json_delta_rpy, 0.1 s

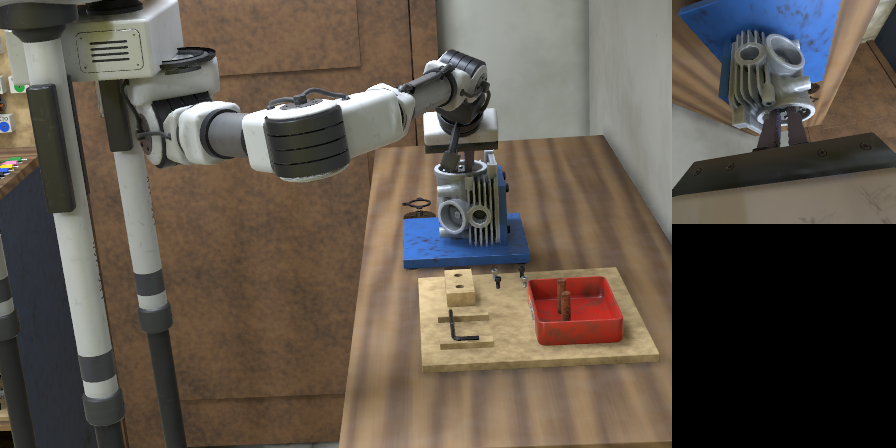R 650 164 143, -1 61 -79, -100 -1 0, 11. Base. Camera 628 -1573 657, -10 94 -32, 99 8 -8

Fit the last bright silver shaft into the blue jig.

{"arm": {"grip": 0.13}}
